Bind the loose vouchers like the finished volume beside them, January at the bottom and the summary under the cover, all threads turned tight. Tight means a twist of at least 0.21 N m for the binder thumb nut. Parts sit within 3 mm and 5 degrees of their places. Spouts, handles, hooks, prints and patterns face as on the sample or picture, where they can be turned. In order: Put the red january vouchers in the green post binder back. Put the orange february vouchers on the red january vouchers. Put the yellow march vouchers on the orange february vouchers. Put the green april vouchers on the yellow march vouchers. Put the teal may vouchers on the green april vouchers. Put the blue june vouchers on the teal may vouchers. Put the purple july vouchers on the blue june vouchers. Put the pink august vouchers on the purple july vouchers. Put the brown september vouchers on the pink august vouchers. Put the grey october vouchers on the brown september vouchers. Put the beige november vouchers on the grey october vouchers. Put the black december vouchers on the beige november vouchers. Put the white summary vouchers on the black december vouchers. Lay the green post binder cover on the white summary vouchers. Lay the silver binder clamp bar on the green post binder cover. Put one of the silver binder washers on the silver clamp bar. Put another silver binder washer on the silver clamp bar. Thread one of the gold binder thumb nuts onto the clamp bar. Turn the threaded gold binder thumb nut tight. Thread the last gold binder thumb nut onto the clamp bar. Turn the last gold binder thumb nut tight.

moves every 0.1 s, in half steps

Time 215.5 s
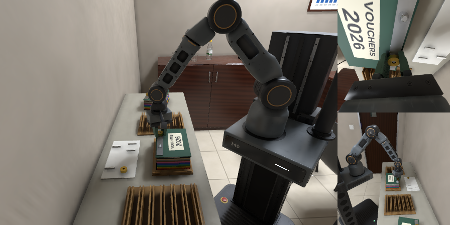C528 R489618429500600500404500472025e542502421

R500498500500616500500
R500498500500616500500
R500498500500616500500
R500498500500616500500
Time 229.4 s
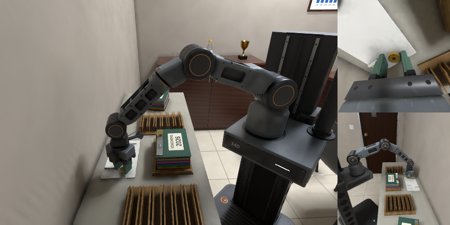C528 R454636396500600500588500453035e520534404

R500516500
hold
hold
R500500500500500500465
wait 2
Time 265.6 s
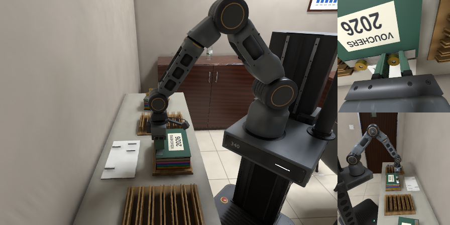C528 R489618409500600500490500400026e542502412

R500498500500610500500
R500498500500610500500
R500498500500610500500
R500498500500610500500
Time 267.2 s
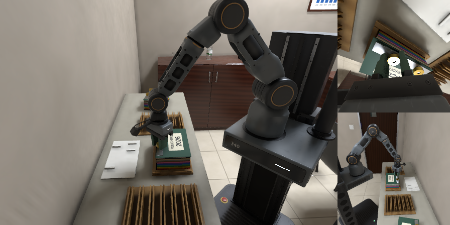C528 R489618409501600500435500576027e542502412

hold
hold
hold
R500500500500542500500
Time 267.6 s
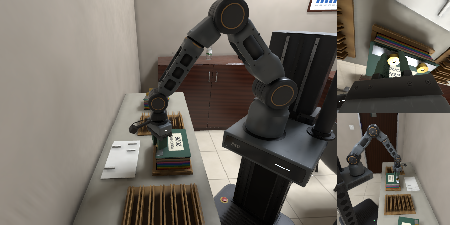C528 R489618409501600500443500582026e542502412

R500500500500580500500
R500500500500564500500
hold
R500500500500506500500
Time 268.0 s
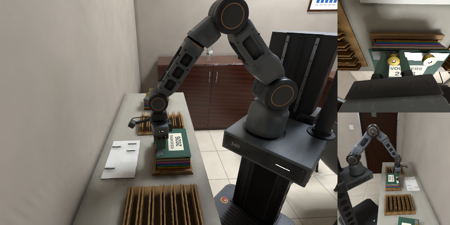C528 R489618409500600500478500597027e542502412

hold
hold
R500500500500500500513
hold
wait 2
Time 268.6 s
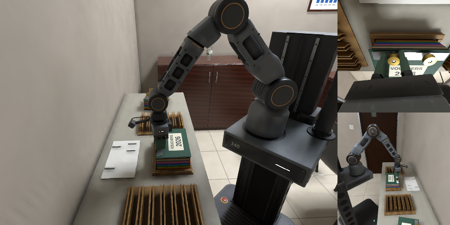C528 R489618409500600500478500598028e542502412

hold
hold
R500496500
R500482500
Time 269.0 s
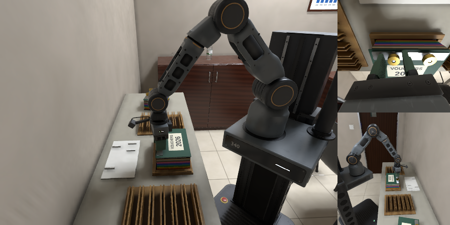C528 R489618409500600500478500598040e542502412

R503464500
R507440499
R514422501
R524418501
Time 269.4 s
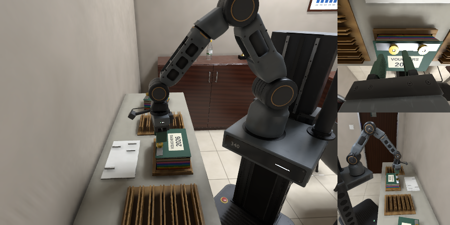C528 R490606409500600500478500598040e550496412

R533424502
R530442501
R521462501
R508482501
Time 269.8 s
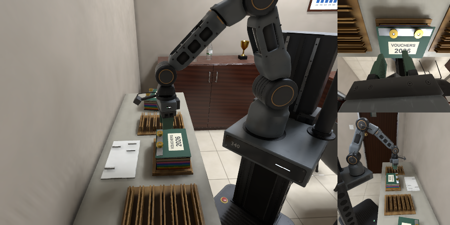C528 R496594409500600500478500598040e562490413

R503494500
hold
hold
hold
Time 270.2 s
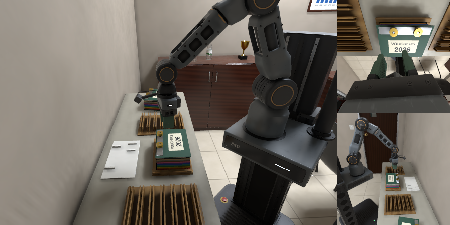C528 R497593409500600500478500598040e562489413

hold
hold
hold
hold
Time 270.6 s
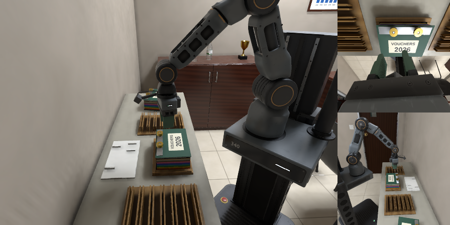C528 R497593409500600500478500598040e562489413

done
